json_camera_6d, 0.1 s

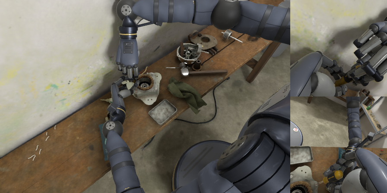R -42 -91 752, 2 51 86, -3 86 -51, 33, tips 15 23 125, 24 71 126, 6 71 126, -10 40 66, -22 39 60. L -47 -66 790, 71 -57 41, 70 61 -37, 14, tips 15 -29 124, 24 -57 126, 6 -58 125, -10 -42 56, -22 -42 51. Base. Camera 783, -3 -53 -85
{"right": {"position": [-0.042, -0.091, 0.752], "rotation": [0.999, 0.018, -0.030, -0.031, 0.861, -0.507], "gripper": 0.033, "thumb": [0.015, 0.023, 0.125], "index": [0.024, 0.071, 0.126], "middle": [0.006, 0.071, 0.126], "ring": [-0.010, 0.040, 0.066], "little": [-0.022, 0.039, 0.060]}, "left": {"position": [-0.047, -0.066, 0.790], "rotation": [0.040, -0.550, -0.834, 0.700, 0.611, -0.369], "gripper": 0.014, "thumb": [0.015, -0.029, 0.124], "index": [0.024, -0.057, 0.126], "middle": [0.006, -0.058, 0.125], "ring": [-0.010, -0.042, 0.056], "little": [-0.022, -0.042, 0.051]}, "base": [0.000, 0.000, 0.000]}

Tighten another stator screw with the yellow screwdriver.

{"right": {"position": [-0.042, -0.091, 0.752], "rotation": [0.999, 0.020, -0.031, -0.033, 0.862, -0.505], "gripper": 0.026, "thumb": [0.015, 0.028, 0.125], "index": [0.024, 0.066, 0.126], "middle": [0.006, 0.067, 0.126], "ring": [-0.010, 0.040, 0.066], "little": [-0.021, 0.039, 0.060]}, "left": {"position": [-0.047, -0.066, 0.790], "rotation": [0.040, -0.549, -0.835, 0.700, 0.611, -0.369], "gripper": 0.000, "thumb": [0.016, -0.040, 0.121], "index": [0.022, -0.050, 0.124], "middle": [0.005, -0.053, 0.123], "ring": [-0.010, -0.042, 0.056], "little": [-0.021, -0.041, 0.052]}, "base": [0.000, 0.000, 0.000]}
